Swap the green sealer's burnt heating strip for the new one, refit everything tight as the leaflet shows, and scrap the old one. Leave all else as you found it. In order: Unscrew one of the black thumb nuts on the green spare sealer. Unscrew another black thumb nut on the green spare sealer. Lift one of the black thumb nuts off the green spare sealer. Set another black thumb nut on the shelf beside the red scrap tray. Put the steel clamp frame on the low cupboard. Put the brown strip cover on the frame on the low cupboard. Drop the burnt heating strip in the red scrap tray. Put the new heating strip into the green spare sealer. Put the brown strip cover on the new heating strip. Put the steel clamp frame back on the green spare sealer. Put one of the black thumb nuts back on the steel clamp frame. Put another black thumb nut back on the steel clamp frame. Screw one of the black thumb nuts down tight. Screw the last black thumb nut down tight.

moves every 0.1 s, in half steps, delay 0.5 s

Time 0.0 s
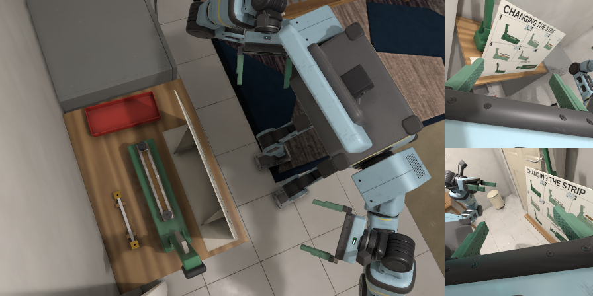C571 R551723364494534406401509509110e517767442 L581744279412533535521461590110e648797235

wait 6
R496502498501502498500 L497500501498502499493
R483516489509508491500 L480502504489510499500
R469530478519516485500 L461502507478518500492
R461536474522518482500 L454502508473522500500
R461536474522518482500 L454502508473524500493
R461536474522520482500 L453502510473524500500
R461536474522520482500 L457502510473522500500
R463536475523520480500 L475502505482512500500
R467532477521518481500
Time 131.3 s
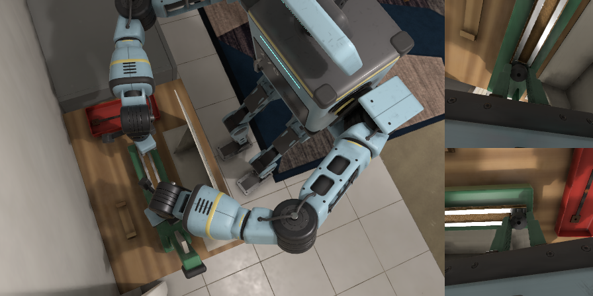C571 R470792344499600500457500590026e469729421 L492791291500600499590501545025e562710273

R499500502501566498500 L500500500501564496500
L500500500500524497500
R499500502501504498500
hold
R499500502501500498510 L500500500498500499510
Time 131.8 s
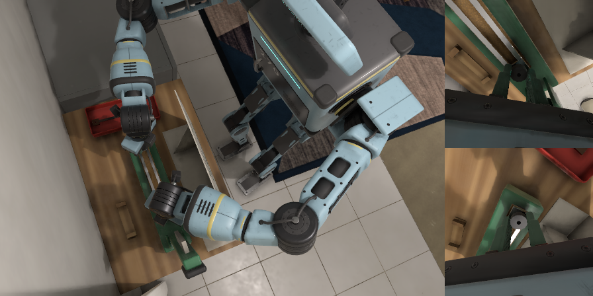C571 R470792344500600500556501583026e469732421 L492791291499600500583500445025e563713272

hold
hold
hold
R501500498500492500500 L500500500500492500500
R501500498500452500500 L500500500500454500500
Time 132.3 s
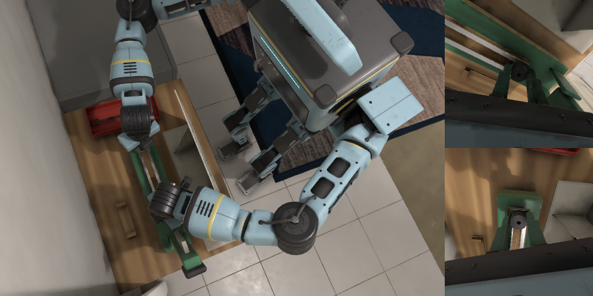C571 R470792344500600499578501563026e469732421 L492791291500600500564500423025e562713272

R500500500500410500500 L500500500499412502500
R500500500499392502500 L500500500499392502500
R500500500499390502500 L500500500499388502500e499490502
R502500501500388500500 L502500501499388502500
R502500501500388500500 L500500500499388502500
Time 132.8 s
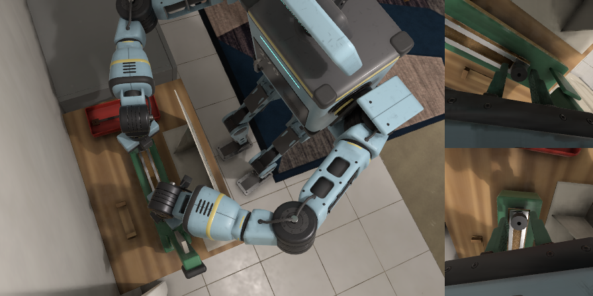C571 R470792344500600500577500564036e469732421 L492791291500600500566500425035e562713272

R500500500497388500500 L500500500498388503500
R500500500497388500500 L500500500498388503500e498488503
R500500500500388500500 L500500500499388502500
R500498500500388500500 L500498500499388502500
R500500500500388500500 L501502498499388502500
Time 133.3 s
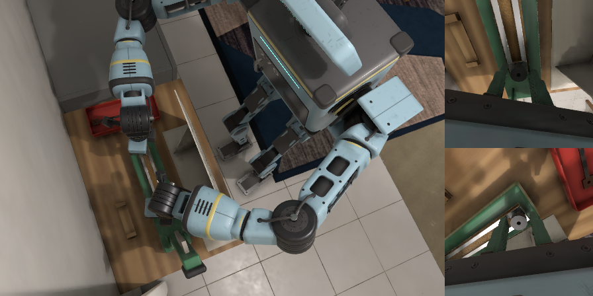C571 R470792344500600500493500600036e469730421 L492791291501600500600499508035e562711273

R500500500497388500500 L500500500498388503500e498488503
R500500500497388500500 L500500500498388503500
R499500502500388500500 L500498500499388502500
R500500500500388500500e498488496 L500500500499388502500e495488504
R501500498498396499500 L500500500499396502500
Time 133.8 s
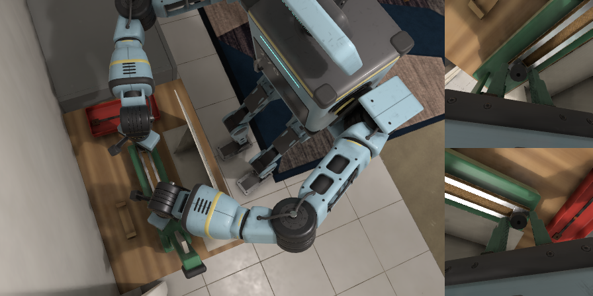C571 R470792344500600500410500544036e469728421 L492791291501600500543500590035e561710274

R500500500500434500500 L500500500499434502500
R500500500500476500500
hold
R500500500500500500464 L500500500500500500464
hold
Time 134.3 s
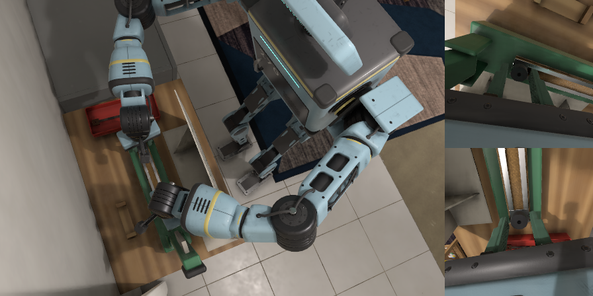C571 R470792344500600500417500444036e468726420 L492791291501600500443501582035e560707274

hold
hold
R502500501500508500500 L500500500500508500500
R502500501500548500500 L500500500501546498500
R500500500500588500500 L500500500501588498500
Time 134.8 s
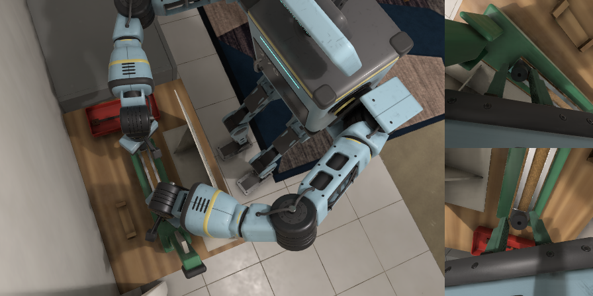C571 R470792344500600500437500423036e468726420 L492791291500600499422501562029e560706275

R500500500500608500500 L500500500501608498500
R500500500501612498500 L500500500501612498500
R500500500501612498500 L500500500502612497500e503502500
R500500500501612498500 L500500500502612497500
R500500500501612498500 L500500500501612498500
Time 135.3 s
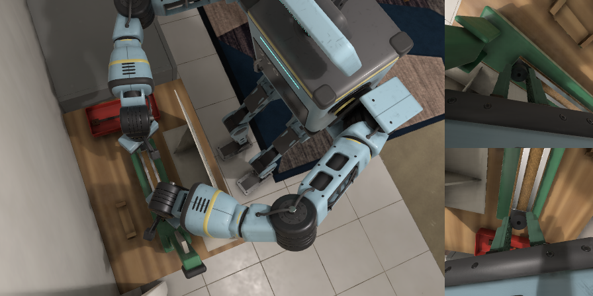C571 R470792344500600500426500433025e468726420 L492791291500600500431500573025e560707274

R500500500501612498500e500502500 L500500500501612498500
R500500500501612498500 L500500500502612497500
R500500500501612498500 L500500500501612496500
R500500500501612498500 L500500500501612496500
R500500500501612498500 L502500501502612497500
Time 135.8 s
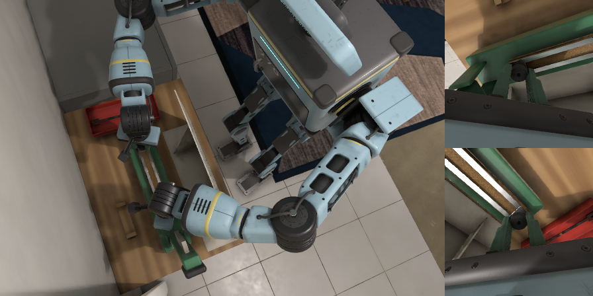C571 R470792344500600500404500528025e468728421 L492791291500600500527500596025e561709274

R500498500501612498500 L502500501502612497500e500502500
R499498502501612498500 L502500501501612496500
R499498502501612498500 L500500500501612496500
R499498502501604498511 L500500500501604496511
R499498502501566498500 L500500500500564497500
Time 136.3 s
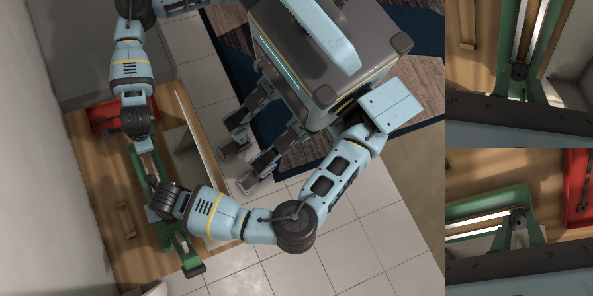C571 R470792344499600500476500597025e469730421 L492791291500600499597500525025e562712273

L502500501500524497500
R503502500501504498500
R501502498500492500500 L500500500500492500500
R500500500500452500500 L500500500499452502500
R500500500500412500500e497484498 L500500500499412502500
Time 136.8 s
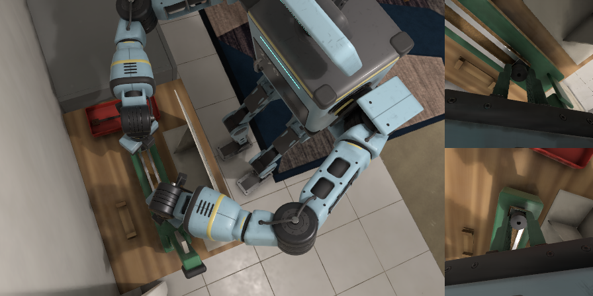C571 R470792344499600500570501571031e469733421 L492791291500600500572500430030e562713272

R500500500500392500500 L500500500499392502500e495490504
R500500500500388500500 L500500500499388502500
R500500500497388500500 L500500500499388502500
R500500500497388500500 L500500500499390502500
R500500500499388502500 L500498500499388502500e498490503
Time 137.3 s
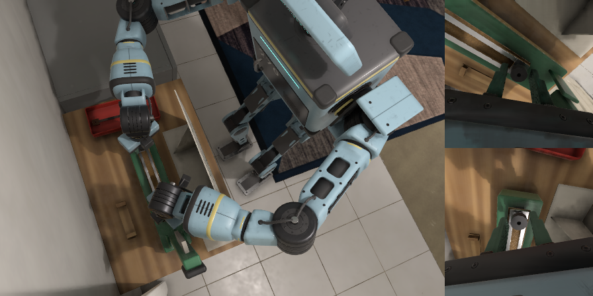C571 R470792344500600500568500573036e469733421 L492791291500600500574500433036e562713272

R500500500500388500500 L500498500498388503500
R500500500500388500500 L500500500498388503500
R500500500498388499500 L500502500499388502500
R500498500497390500500 L500500500499388502500e495490504
R500500500499390502500 L500500500499388502500
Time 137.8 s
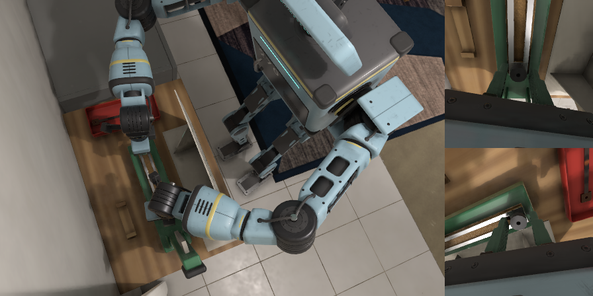C571 R470792344500600500472500596036e469730421 L492792291501600500596499529036e562712273

R502500501500388500500 L500500500498388503500
R500498500500386500500 L501500498498388503500e498486503
R500500500498388499500 L500500500499390502500
R500500500498396499500 L500498500499396502500
R500500500500436500500 L500500500499434502500
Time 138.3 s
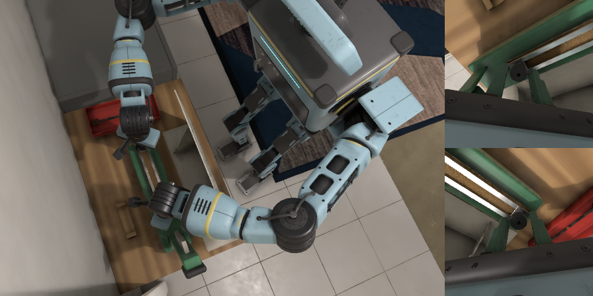C571 R470792344500600500403500525036e468728421 L492792291501600500523500597036e561709274

R500500500500476500500
hold
R500502500500500500464 L500500500500500500464
hold
R500500500
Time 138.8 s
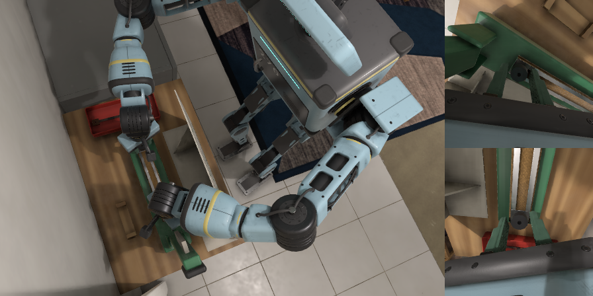C571 R470792344500600500429500430036e468726420 L492791291501600500429501570036e560707275

hold
R499500502500508500500 L500500500500508500500
R499500502500546500500e500494500 L500500500501546498500
R500500500500588500500 L500500500501588498500
R500500500502608501500 L500500500501608498500
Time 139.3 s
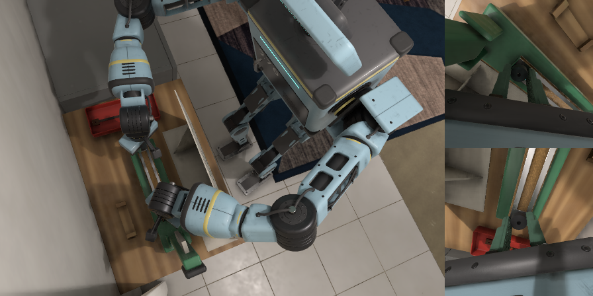C571 R470792344500600500437500423026e468726420 L492792291500600500422500562025e560706275

R500500500503614500500 L500500500501612496500
R500500500501612498500 L500500500501612496500
R500500500501612498500 L500500500501612498500e498504499
R500500500501612498500 L500500500501612498500
R500500500501612498500 L500500500502612497500
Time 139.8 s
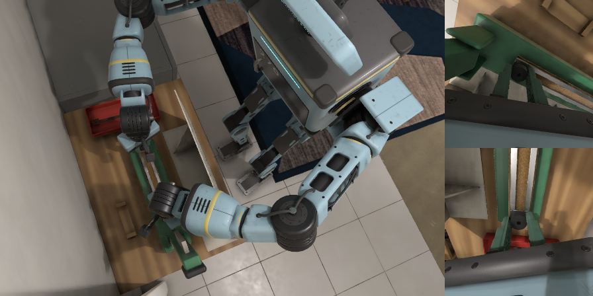C571 R470792344500600500415500447025e468726420 L492792291500600500446500584025e561707274

R500500500501612498500 L500500500502612497500
R500500500501612498500 L500500500502612497500
R500500500501612498500e500502500 L500500500502612497500
R500500500501612498500 L502500501501612496500
R500500500501612498500 L502500501501612496500e499502502
